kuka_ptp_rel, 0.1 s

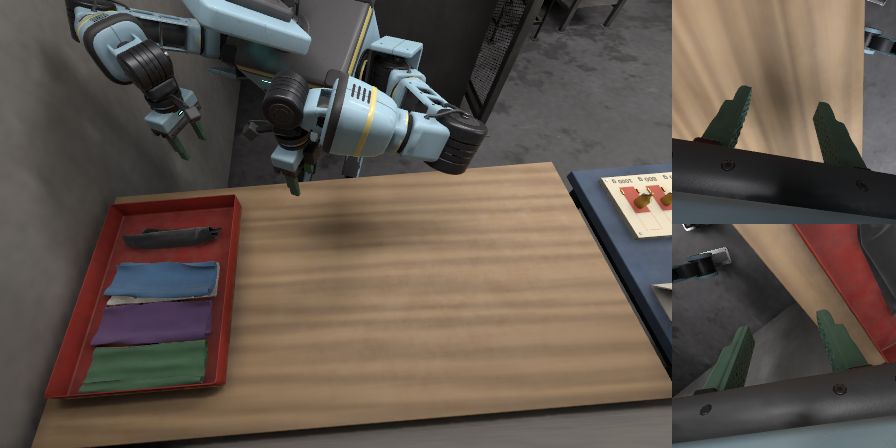R joints 155 33 -98 106 -61 93 -19, 446 -126 1037, 0 -1 -100, 100 2 0, 60. L joints 142 41 -81 111 -68 104 -13, 437 170 1036, 1 0 -100, -100 -3 -1, 60. Torso joints 328. Base. Camera 806 443 1597, -45 -24 -86, -41 91 -4

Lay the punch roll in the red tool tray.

END
